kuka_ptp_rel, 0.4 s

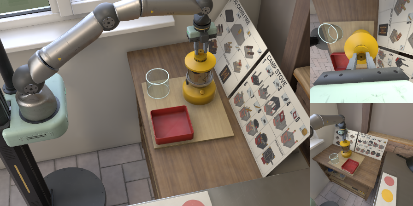R joints -9 54 -10 47 8 79 90, 728 62 1071, 0 0 -100, 100 2 0, 26. Torso joints 580. Base. Camera 329 -1199 2209, 10 66 -74, 98 -20 -5

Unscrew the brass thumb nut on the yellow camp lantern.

PTP_REL {A1 3.23, A2 -0.02, A3 8.32, A4 -0.42, A5 -6.82, A6 0.17, A7 -45.17}
GRIP(16.5)
